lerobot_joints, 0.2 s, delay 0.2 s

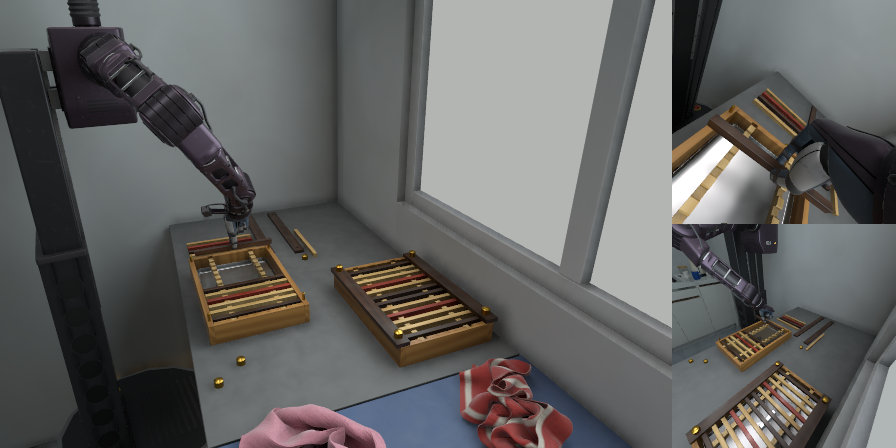R joints 32 78 -85 108 111 -25 -83, 273 -255 113, 0 0 -100, 18 98 0, 0, tips 13 30 104, 14 48 105, 6 37 55, -8 33 50, -17 32 46. Torso joints 850. Base. Camera -52 -1330 614, 47 80 -38, 86 -51 -1
{"j1.pos": 32.3, "j2.pos": 77.5, "j3.pos": -85.3, "j4.pos": 107.6, "j5.pos": 111.2, "j6.pos": -25.5, "j7.pos": -82.7, "grip.pos": 0, "thumb_x.pos": 12.5, "thumb_y.pos": 29.6, "thumb_z.pos": 104.0, "index_x.pos": 13.8, "index_y.pos": 48.3, "index_z.pos": 105.3, "middle_x.pos": 5.7, "middle_y.pos": 36.8, "middle_z.pos": 55.2, "ring_x.pos": -8.1, "ring_y.pos": 33.2, "ring_z.pos": 49.6, "little_x.pos": -17.2, "little_y.pos": 32.1, "little_z.pos": 45.6, "t1.pos": 849.7, "forward.pos": 0.0, "left.pos": 0.0, "turn_left.pos": 0.0}

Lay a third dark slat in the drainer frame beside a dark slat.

{"j1.pos": 23.5, "j2.pos": 78.3, "j3.pos": -78.6, "j4.pos": 93.9, "j5.pos": 133.7, "j6.pos": -32.3, "j7.pos": -110.5, "grip.pos": 0, "thumb_x.pos": 13.5, "thumb_y.pos": 40.6, "thumb_z.pos": 100.0, "index_x.pos": 14.9, "index_y.pos": 38.0, "index_z.pos": 101.7, "middle_x.pos": 5.6, "middle_y.pos": 36.7, "middle_z.pos": 55.0, "ring_x.pos": -8.2, "ring_y.pos": 33.4, "ring_z.pos": 49.1, "little_x.pos": -16.7, "little_y.pos": 32.1, "little_z.pos": 45.9, "t1.pos": 849.7, "forward.pos": 0.0, "left.pos": 0.0, "turn_left.pos": 0.0}
